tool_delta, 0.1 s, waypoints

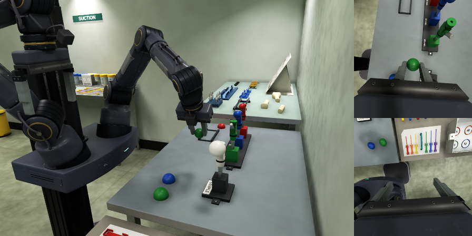R -301 135 566, 0 100 0, -39 0 -92, 110. L 63 320 811, 17 88 44, 92 1 -39, 34. Base. Camera 1294, -1 31 95, 100 4 0

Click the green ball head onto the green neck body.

R500500500 L557584491499530499466 B500500500
